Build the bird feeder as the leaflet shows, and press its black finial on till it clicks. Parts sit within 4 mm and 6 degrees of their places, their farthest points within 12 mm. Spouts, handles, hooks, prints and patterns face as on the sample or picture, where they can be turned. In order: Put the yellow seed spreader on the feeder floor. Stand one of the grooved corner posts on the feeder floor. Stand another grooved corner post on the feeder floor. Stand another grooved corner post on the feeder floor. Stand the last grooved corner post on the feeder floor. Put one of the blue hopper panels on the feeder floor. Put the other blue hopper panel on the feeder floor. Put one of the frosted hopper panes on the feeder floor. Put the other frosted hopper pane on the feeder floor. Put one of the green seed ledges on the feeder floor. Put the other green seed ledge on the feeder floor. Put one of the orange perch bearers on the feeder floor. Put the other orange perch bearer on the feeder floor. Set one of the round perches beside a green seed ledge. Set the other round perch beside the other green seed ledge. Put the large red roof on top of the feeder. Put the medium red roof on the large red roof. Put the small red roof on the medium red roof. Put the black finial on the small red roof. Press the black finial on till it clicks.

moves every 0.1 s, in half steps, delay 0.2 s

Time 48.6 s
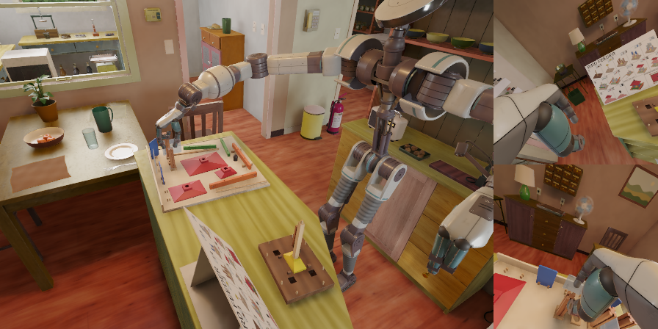C535 R413669534502599484405497470015t521534653i523583655m508555592e517602632 L602616338500600500577500563015t521467653i523417655m508446593e731581389

R500528500
R500520500
R500510500
hold
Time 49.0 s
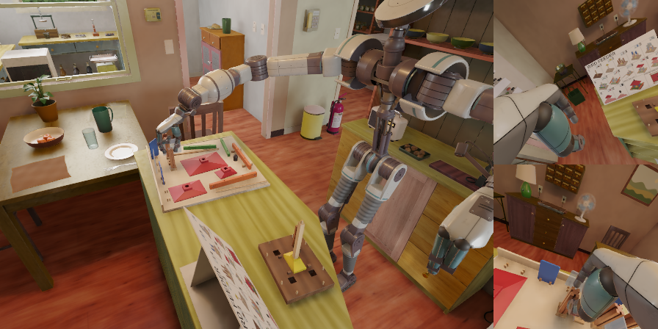C535 R413674534502599484405497470015t521534653i523583655m508555592e517604631 L602616338500600500577500563015t521467653i523417655m508446593e731581389

hold
Ri500499500
Rt500503500i500495500
hold
Ri500495500
Rt500503500i500495500
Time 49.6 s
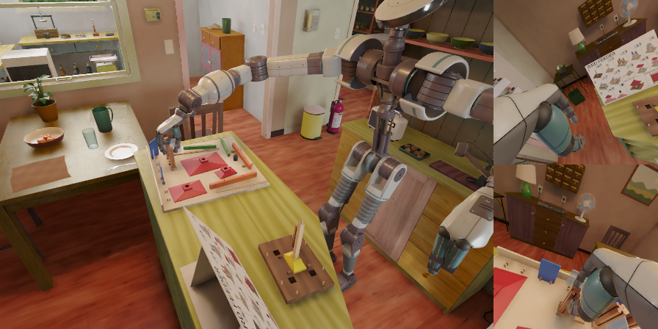C535 R413674534502599484405497470011t521536653i523580655m508555592e517604631 L602616338500600500577500563015t521467653i523417655m508446593e731581389

Ri501495500
Rt500503500i501495500
Ri500496499
Rt501512497i502487496m500500497
